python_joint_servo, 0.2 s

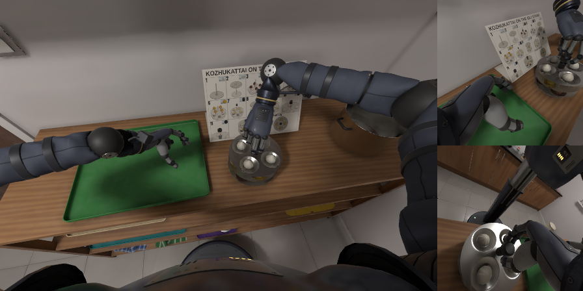R joints 85 37 -97 87 122 -92 -110, 452 -157 166, 0 0 -100, -92 38 0, 37, tips 15 21 125, 24 73 125, 6 73 125, -10 40 66, -22 39 59. L joints 69 62 -92 125 53 -34 68, 441 104 152, -15 -48 -86, -95 31 0, 76, tips 15 -1 124, 24 -92 125, 6 -92 125, -10 -40 66, -21 -39 60. Torso joints 800. Base. Head -3 55. Camera 122 -5 640, 57 -3 -82, -6 -100 0
right.servo_j([1.492, 0.642, -1.694, 1.519, 2.131, -1.603, -1.912])
right.gripper.move(0.037)
right.move_thumb(0.015, 0.021, 0.125)
right.move_index(0.024, 0.073, 0.125)
right.move_middle(0.006, 0.073, 0.125)
right.move_ring(-0.010, 0.040, 0.066)
right.move_little(-0.022, 0.039, 0.059)
left.servo_j([1.208, 1.087, -1.610, 2.182, 0.921, -0.601, 1.180])
left.gripper.move(0.076)
left.move_thumb(0.015, -0.001, 0.124)
left.move_index(0.024, -0.092, 0.125)
left.move_middle(0.006, -0.092, 0.125)
left.move_ring(-0.010, -0.040, 0.066)
left.move_little(-0.021, -0.039, 0.060)
torso.move(0.800)
base.move(0.000, 0.000, 0.000)
head.move(-0.060, 0.960)

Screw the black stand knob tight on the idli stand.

right.servo_j([1.491, 0.645, -1.693, 1.521, 2.132, -1.599, -1.906])
right.gripper.move(0.032)
right.move_thumb(0.015, 0.025, 0.125)
right.move_index(0.024, 0.070, 0.125)
right.move_middle(0.006, 0.070, 0.125)
right.move_ring(-0.010, 0.041, 0.066)
right.move_little(-0.021, 0.039, 0.059)
